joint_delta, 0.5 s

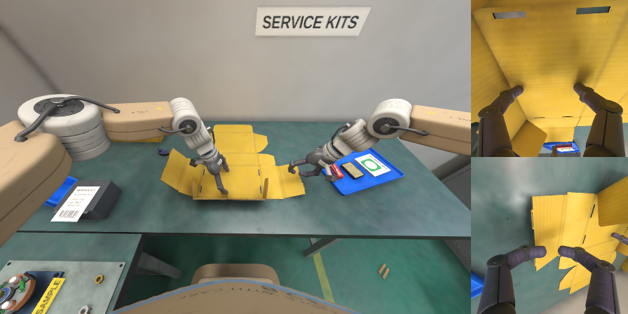R joints 91 46 -103 94 -54 10 51, 447 -230 846, 12 41 -91, 1 91 41, 16, tips 0 -13 127, 0 20 131. L joints 90 7 -106 71 -58 11 -24, 443 35 818, 0 -31 -95, 100 -1 0, 84, tips 0 49 146, 0 -52 145. Torso joints 464. Base. Head 0 48. Camera 101 -2 1331, 67 0 -75, 0 -100 0

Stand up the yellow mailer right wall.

R500463474483467447503509t500491503i500500500 L489494494491505496497499t500501501i500502501 B500500500
